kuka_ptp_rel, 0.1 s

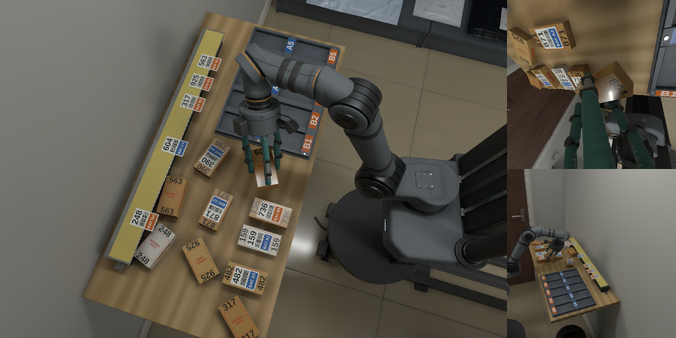R joints -2 24 22 81 -16 122 -81, 519 24 55, -15 54 -83, 22 -80 -56, 67. Torso joints 607. Camera 516 374 1028, 3 -34 -94, -99 -10 0

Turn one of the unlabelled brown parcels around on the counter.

PTP_REL {A1 1.61, A2 -3.35, A3 1.60, A4 -2.77, A5 -2.80, A6 3.20, A7 -3.44}
GRIP(64.8)
